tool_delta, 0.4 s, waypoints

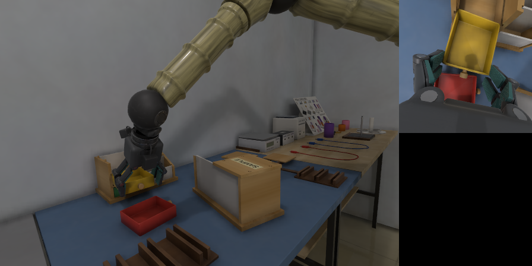R -178 223 564, -28 87 39, 80 -1 60, 92. Base. Camera 306, -1 16 99, 100 5 0

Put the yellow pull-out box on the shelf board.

R514505508503500494491 B500500500
